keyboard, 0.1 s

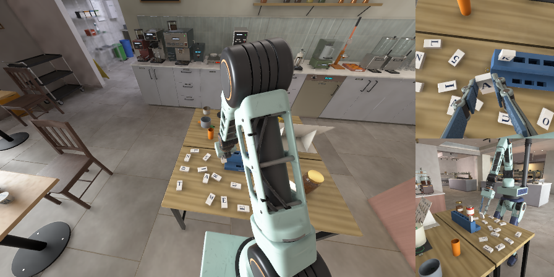R 92 652 512, 4 91 42, 97 -14 21, 31. Base. Camera 822, 0 71 70, 100 0 0

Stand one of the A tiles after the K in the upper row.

> d15 r6 w9 i2 e3 j2 x10
